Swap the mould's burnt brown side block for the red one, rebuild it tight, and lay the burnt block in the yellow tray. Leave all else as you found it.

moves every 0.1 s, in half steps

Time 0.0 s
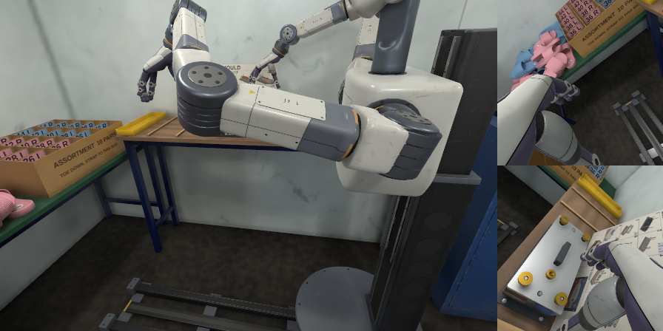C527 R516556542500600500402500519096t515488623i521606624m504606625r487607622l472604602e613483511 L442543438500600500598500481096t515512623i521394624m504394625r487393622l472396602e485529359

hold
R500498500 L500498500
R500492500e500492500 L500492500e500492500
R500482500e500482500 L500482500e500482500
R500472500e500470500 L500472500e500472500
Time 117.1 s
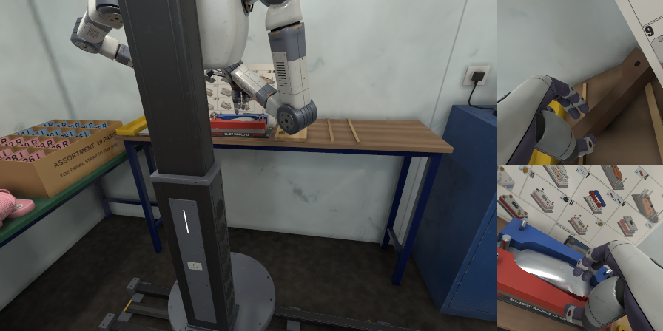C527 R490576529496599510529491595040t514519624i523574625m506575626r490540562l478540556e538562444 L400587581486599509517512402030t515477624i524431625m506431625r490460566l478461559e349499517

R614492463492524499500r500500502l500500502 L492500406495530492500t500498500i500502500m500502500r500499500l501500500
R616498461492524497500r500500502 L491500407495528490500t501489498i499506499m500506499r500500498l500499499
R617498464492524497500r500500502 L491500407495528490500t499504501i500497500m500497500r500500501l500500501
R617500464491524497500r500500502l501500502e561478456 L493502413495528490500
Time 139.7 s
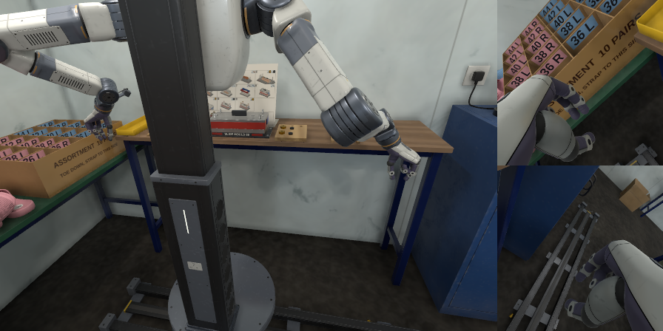C527 R627621445500600500598500481016t515525624i515568626m506543574r490540566l479539560e556549384 L349595499500600500593500464026t515474624i524433625m506432625r490460566l479461560e331500435

R500546500e500546500 L500548500e498544506
R500546500e500546500 L501546498e500546500
R500546500e500548500 L501546498e500548500
R500548500e500548500 L500546500e500548500
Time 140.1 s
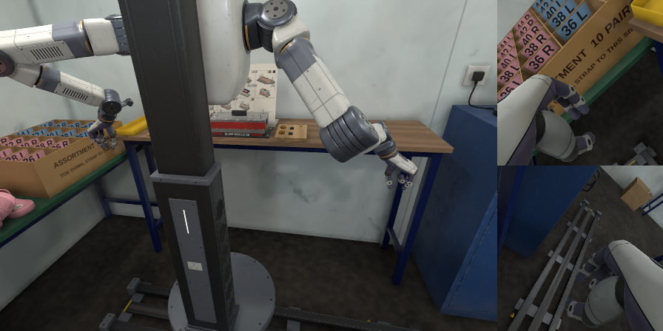C527 R627631445500600500598500481016t515525624i515568626m506543574r490540566l479539560e556558384 L349604499500600500593500464026t515474624i524433625m506432625r490460566l479461560e330509435

R500544500e500546500 L499544502e503552492
R500546500e500546500 L500546500e500546500
R500544500e500546500 L501546498e501548496
R500546500e500546500 L500546500e499546502
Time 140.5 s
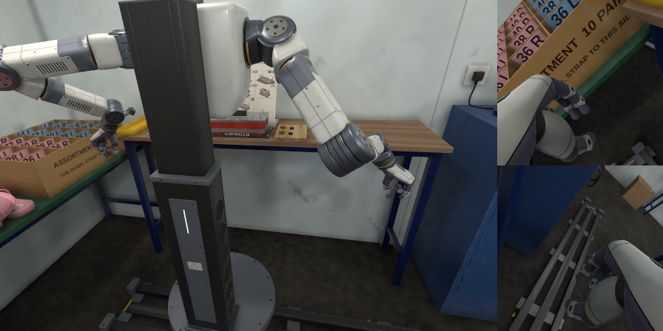C527 R627640445500600500598500481016t515525624i515568626m506543574r490540566l479539560e555567384 L349614499500600500593500464026t515474624i524433625m506432625r490460566l479461560e330519435

R500544500e500546500 L499544502e501548496
R500546500e500546500 L500546500e499544504
R500546500e500546500 L500546500e502550494
R500546500e500546500 L500546500e501548498
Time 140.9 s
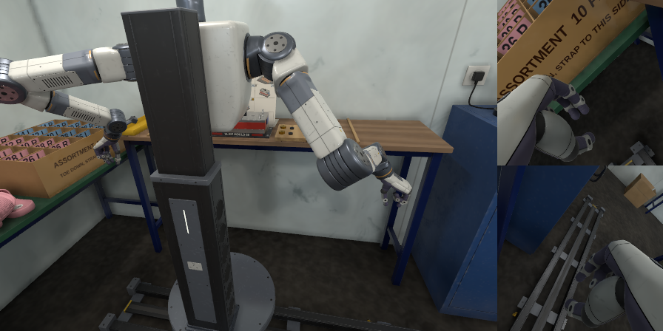C527 R627649445500600500598500481016t515525624i515568626m506543574r490540566l479539560e555577384 L349623499500600500593500464026t515474624i524433625m506432625r490460566l479461560e330528435

R500546500e500546500 L500546500e498542506
R500548500e500548500 L501548498e497542508
R500548500e500548500 L500548500e501550496
R500548500e500548500 L500548500e500550500
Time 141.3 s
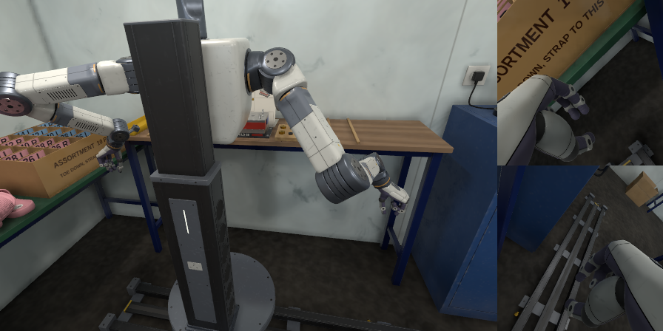C527 R627659445500600500598500481016t515525624i515568626m506543574r490540566l479539560e555586384 L349632499500600500593500464026t515474624i524433625m506432625r490460566l479461560e330537435

R500546500e500546500 L500546500e502552494
R500546500e500546500 L500546500e501548496
R500546500e500546500 L500546500e499546502
R500546500e500546500 L500548500e498544506
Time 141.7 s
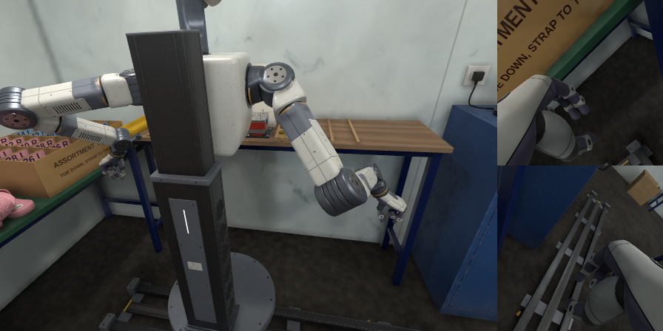C527 R627668445500600500598500481016t515525624i515568626m506543574r490540566l479539560e556595384 L349642499500600500593500464026t515474624i524433625m506432625r490460566l479461560e330547435

R500546500e500546500 L500546500e500548500
R500544500e500546500 L500544500e503550492
R500540500e501544498 L500540500e507556481
R500534500e501540496 L500532500e508550479
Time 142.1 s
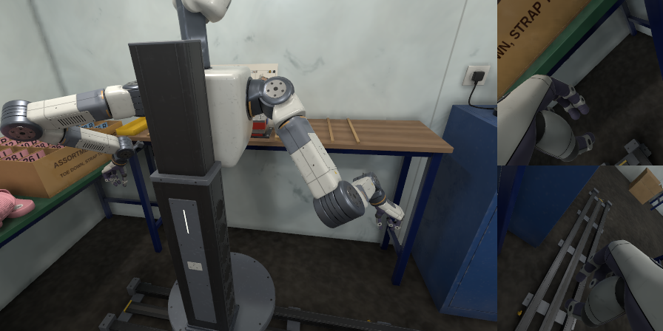C527 R627677445500600500598500481016t515525624i515568626m506543574r490540566l479539560e556605384 L349650499500600500593500464026t515474624i524433625m506432625r490460566l479461560e331557434

R500524500e503530497 L500524500e504534489
R500514500 L500514500e501516498
Le500506500
hold
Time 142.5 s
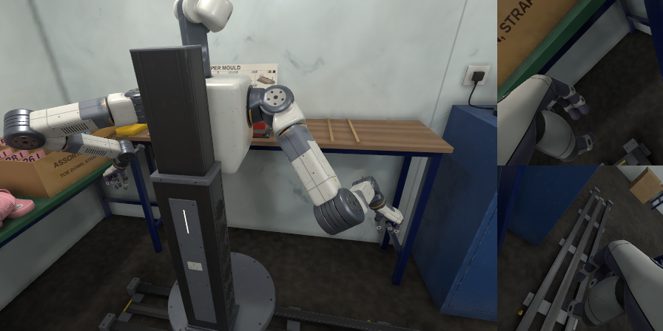C527 R627680445500600500598500481016t515525624i515568626m506543574r490540566l479539560e556609384 L349654499500600500593500464026t515474624i524433625m506432625r490460566l479461560e332562432

hold
R500504500 L500502500
R500506500 L500506500
R500512500e499512502 L500512500e499512502
R500520500e500520500 L500520500e500520500
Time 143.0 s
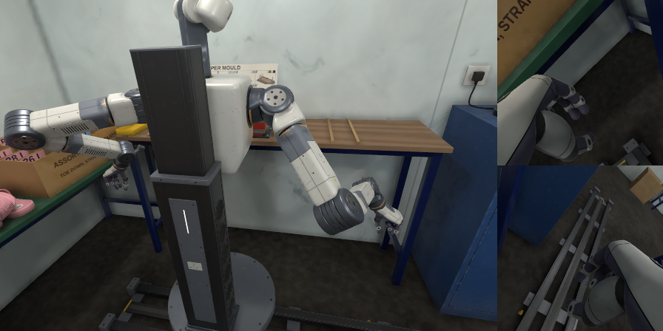C527 R627681445500600500598500481016t515525624i515568626m506543574r490540566l479539560e556609384 L349655499500600500593500464026t515474624i524433625m506432625r490460566l479461560e331562432

R500528500e500530500 L500526500e500530500
R500532500e500534500 L500532500e500534500
R500540500e500540500 L500540500e500542500
R500546500e500544500 L500546500e499546502
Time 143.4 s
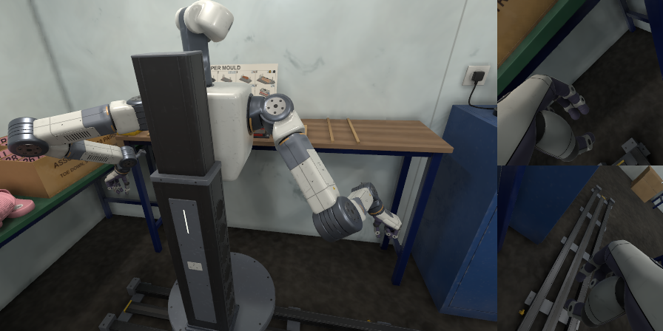C527 R627688445500600500598500481016t515525624i515568626m506543574r490540566l479539560e556616384 L349661499500600500593500464026t515474624i524433625m506432625r490460566l479461560e332569432

R500554500e499548502 L500552500e499550504
R500556500e499550504 L500556500e492540521
R500552500e499550504 L500554500e492538521
R500548500e499548502 L500550500e495538515
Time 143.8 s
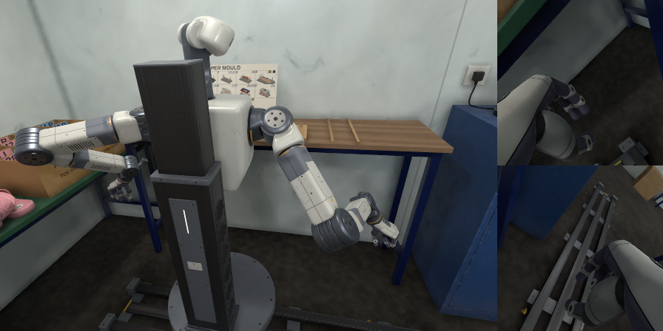C527 R627698445500600500598500481016t515525624i515568626m506543574r490540566l479539560e555626384 L349672499500600500593500464026t515474624i524433625m506432625r490460566l479461560e330577435

R500546500e500546500 L500546500e499544502
R500546500e500546500 L500544500e500546500
R500546500e500546500 L500546500e501548498
R500546500e500546500 L500548500e499544504
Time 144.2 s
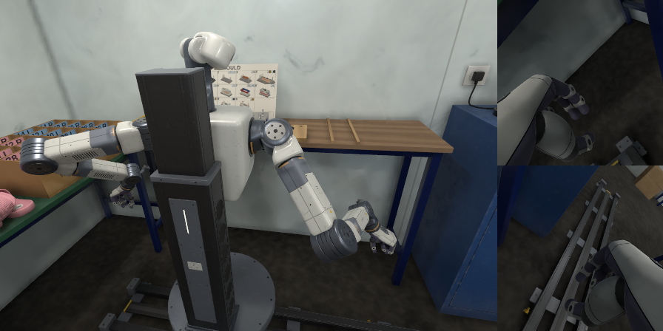C527 R627708445500600500598500481016t515525624i515568626m506543574r490540566l479539560e555635384 L349681499500600500593500464026t515474624i524433625m506432625r490460566l479461560e330586435

R500544500e500546500 L500546500e502550494
R500544500e500546500 L500544500e501548496
R500548500e500546500 L500546500e498544506
R500546500e500546500 L500546500e499544504
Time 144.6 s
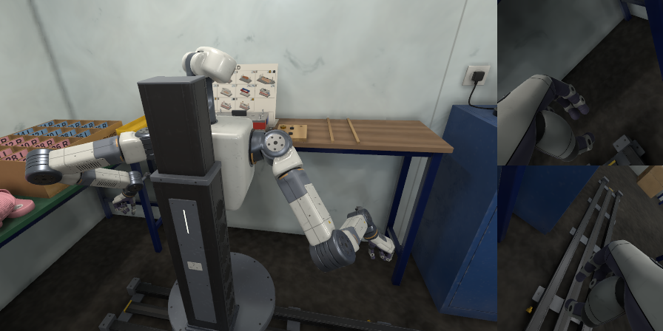C527 R627717445500600500598500481016t515525624i515568626m506543574r490540566l479539560e555644384 L349690499500600500593500464026t515474624i524433625m506432625r490460566l479461560e330596435

R502544501e500546500 L500544500e503550492
R502544501e500546500 L500546500e500546500
R500546500e500546500 L500546500e499546502
R500546500e500544500 L500546500e501548496
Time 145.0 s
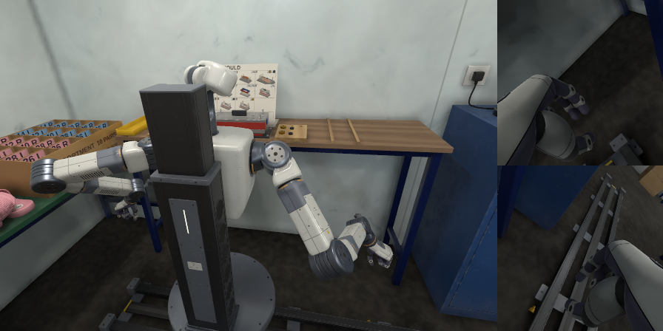C527 R628726445500600500598500481016t515525624i515568626m506543574r490540566l479539560e556654384 L349700499500600500593500464026t515474624i524433625m506432625r490460566l479461560e330605435

R500546500e500546500 L500546500e499544502
R500546500e500546500 L501546498e500546500
R500548500e500546500 L500548500e498544506
R500546500e500546500 L500546500e501548498
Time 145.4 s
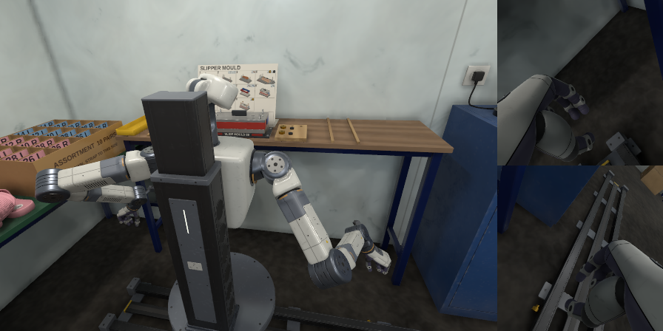C527 R628735445500600500598500481016t515525624i515568626m506543574r490540566l479539560e556663384 L349709499500600500593500464026t515474624i524433625m506432625r490460566l479461560e330614435

R500548500e500546500 L500548500e498544506
R500544500e500546500 L500544500e502550494
R500544500e500546500 L500544500e501546498
R500546500e500546500 L500546500e500546500
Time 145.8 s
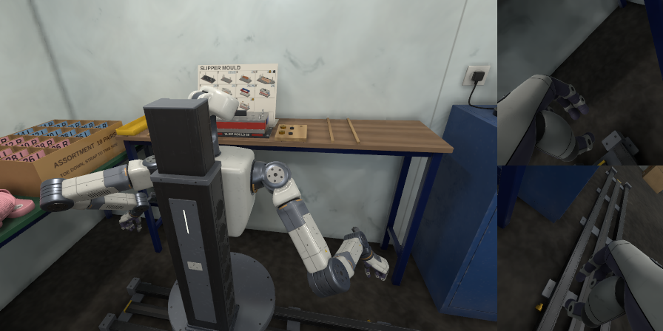C527 R628744445500600500598500481016t515525624i515568626m506543574r490540566l479539560e556672384 L349718499500600500593500464026t515474624i524433625m506432625r490460566l479461560e330623435

R500548500e500546500 L500548500e499546504
R500546500e500546500 L500546500e500546500
R500544500e500546500 L500544500e503550492
R500546500e500546500 L500546500e501546498
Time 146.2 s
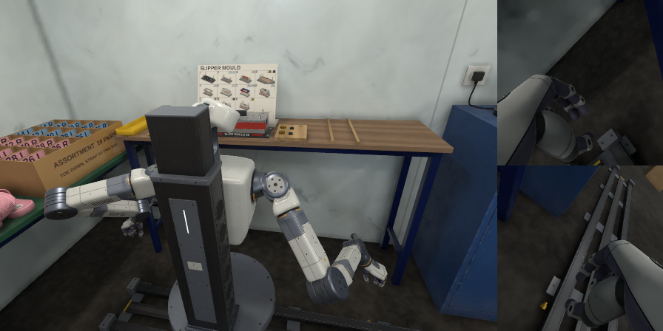C527 R628754445500600500598500481016t515525624i515568626m506543574r490540566l479539560e556681384 L349727499500600500593500464026t515474624i524433625m506432625r490460566l479461560e330633435

R500546500e500546500 L500546500e499546502
R500546500e500546500 L500546500e500546500
R500544500e500546500 L500546500e501548498
R500546500e500546500 L500548500e501548498
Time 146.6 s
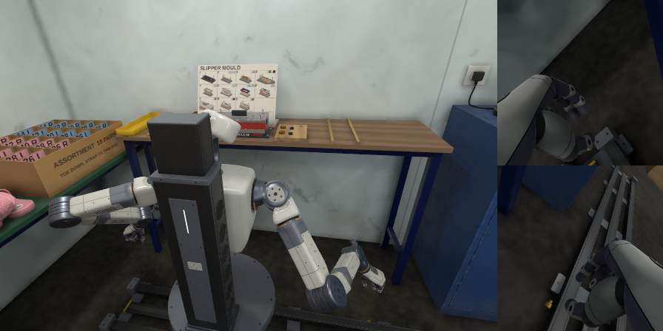C527 R628763445500600500598500481016t515525624i515568626m506543574r490540566l479539560e556690384 L349736499500600500593500464026t515474624i524433625m506432625r490460566l479461560e331642435

R500548500e500546500 L500548500e500548500
R500544500e500546500 L500544500e504554489
R500540500e501544498 L500538500e507554481
R500532500e501538496 L500530500e506546483
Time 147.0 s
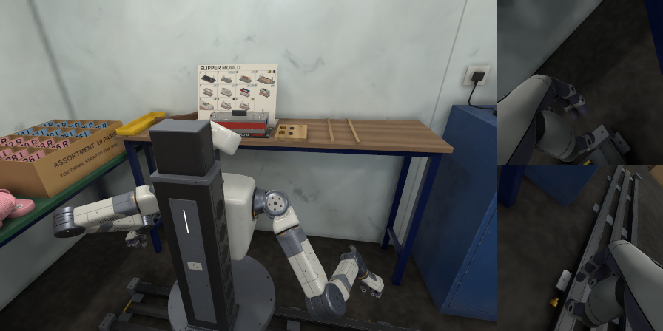C527 R627771445500600500598500481016t515525624i515568626m506543574r490540566l479539560e556699384 L349745499500600500593500464026t515474624i524433625m506432625r490460566l479461560e331652433

R500526500e501528498 L500524500e503530492
R500516500e501518498 L500516500e501518498
R500508500 L500510500
hold
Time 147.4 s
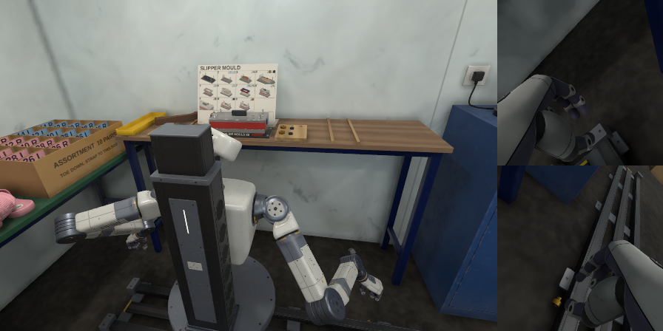C527 R628775445500600500598500481016t515525624i515568626m506543574r490540566l479539560e556704384 L349749499500600500593500464026t515474624i524433625m506432625r490460566l479461560e332657432

R500502500
hold
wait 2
R503518497493504502500
R508536496486508503500
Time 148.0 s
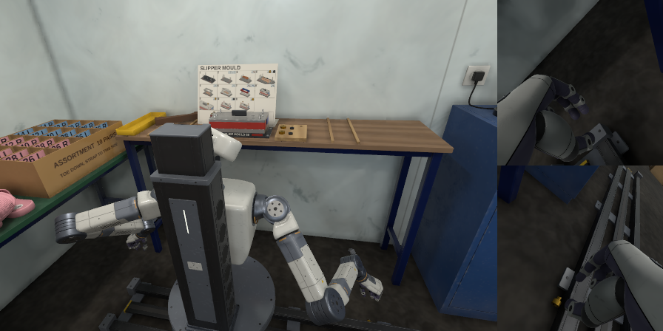C527 R628776444500600499598500480016t515525624i515568626m506543574r490540566l479539560e556704385 L349749499500600500593500464026t515474624i524433625m506432625r490460566l479461560e332657432

R513558494478512507500
R516570491471514509500
R517576489469514508500
R516574491469514508500
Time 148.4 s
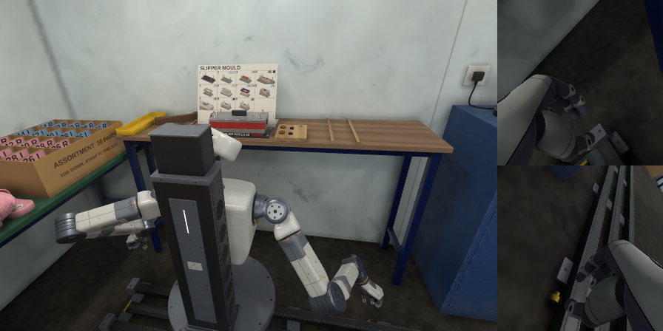C527 R630789442494598482596501472016t515525624i515568626m506543574r490540566l479539560e561711396 L349749499500600500593500464026t515474624i524433625m506432625r490460566l479461560e331657432

R510568489478512507500e522524563
R506556489486508503500
R500548487
R496542488
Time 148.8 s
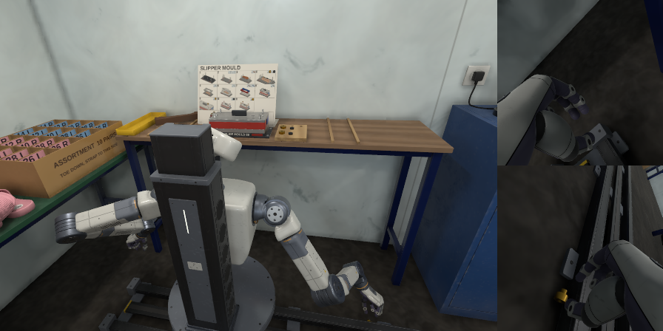C527 R632801440489595471594500466016t515525624i515568626m506543574r490540566l479539560e564715407 L349749499500600500593500464026t515474624i524433625m506432625r490460566l479461560e332657432

R496526492
hold
hold
hold
R499512496
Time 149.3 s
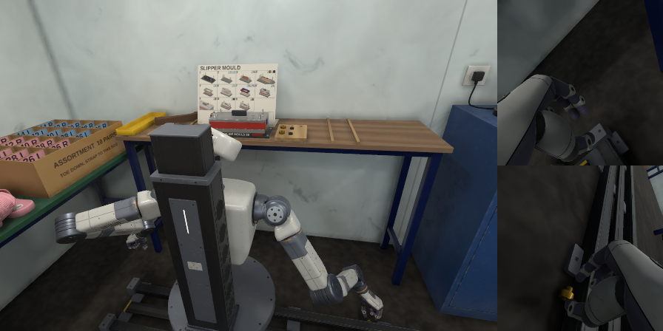C527 R631804439490595471594500466016t515525624i515568626m506543574r490540566l479539560e563716408 L349749499500600500593500464026t515474624i524433625m506432625r490460566l479461560e332657432

R498522493
R496526492500498500500
R496524492
R496520492
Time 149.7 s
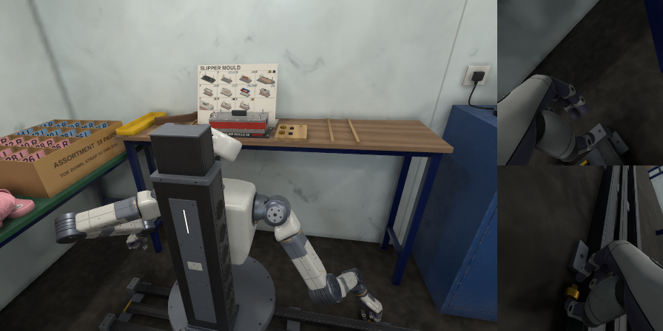C527 R631808437490595471594500467016t515525624i515568626m506543574r490540566l479539560e563717409 L349749499500600500593500464026t515474624i524433625m506432625r490460566l479461560e332657432

R498516495
hold
R500504500
hold
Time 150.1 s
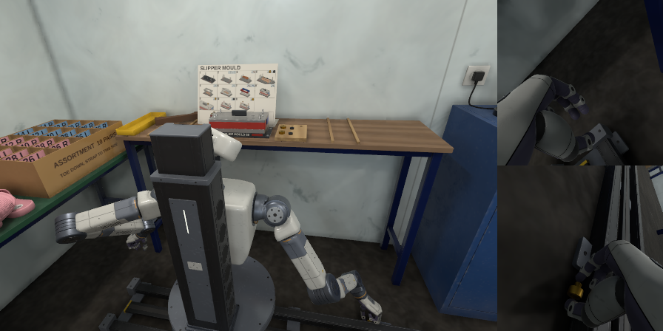C527 R630811436490595471594500467016t515525624i515568626m506543574r490540566l479539560e562718410 L349749499500600500593500464026t515474624i524433625m506432625r490460566l479461560e332657432

Rt500510500i500494500
hold
Rt500505500i500494500
Ri500497499
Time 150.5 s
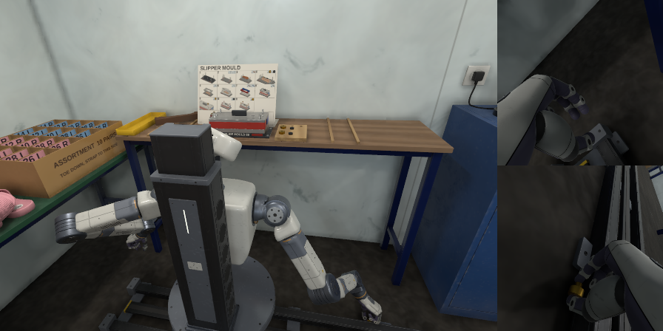C527 R630811437490595471594500467007t515531625i515565626m506543574r490540566l479539560e562718410 L349749499500600500593500464026t515474624i524433625m506432625r490460566l479461560e332657432

Rt501504499i501493498m500500499r500500499l500500499
Rt501509497i501490497m500500497r500500497l501500497
hold
Rt501510497m500500497r500500497l501501497
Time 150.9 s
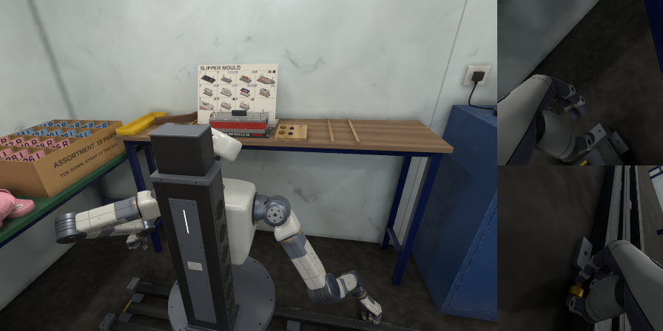C527 R630811437490595471594500467007t515531624i515563625m506544572r490540564l479539557e562718410 L349749499500600500593500464026t515474624i524433625m506432625r490460566l479461560e332657432

Rm500500497r500500497
Rm500500497r500500497l500500498
Rt500509498m500500497r500500497l500500498
R500498500
R501486503m500500497r500501497l500501498
